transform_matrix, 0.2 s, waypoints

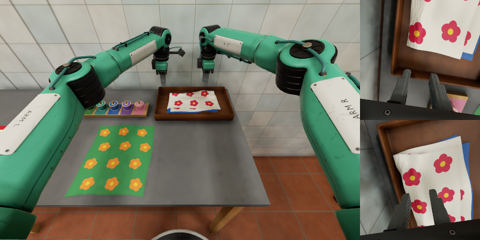R 802 -125 106, 0 -1 -100, -100 0 0, 30. L 799 82 102, 0 1 -100, -100 -1 0, 30. Base. Head 0 46. Camera 139 -3 516, 69 0 -72, 0 -100 0
right matrix: -0.001 -1.000 0.000 0.802 -1.000 0.001 -0.007 -0.125 0.007 0.000 -1.000 0.106; gripper: 0.030
left matrix: 0.010 -1.000 -0.003 0.799 -1.000 -0.010 0.012 0.082 -0.012 0.003 -1.000 0.102; gripper: 0.030
base: 0.000 0.000 0.000
head: 0.002 0.798

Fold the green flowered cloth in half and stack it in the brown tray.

right matrix: 0.000 -1.000 0.000 0.802 -1.000 0.000 -0.010 -0.125 0.010 0.000 -1.000 0.106
left matrix: 0.010 -1.000 -0.003 0.799 -1.000 -0.010 0.009 0.083 -0.009 0.003 -1.000 0.102
base: -0.006 0.048 0.000
